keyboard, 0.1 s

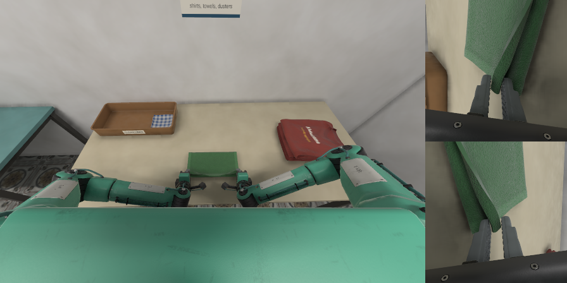R 142 741 309, -1 60 80, -2 -80 60, 15. L -136 742 306, -2 61 80, 0 80 -61, 15. Base. Head 0 55. Camera 1583, 0 82 57, 100 0 0

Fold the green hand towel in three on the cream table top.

-
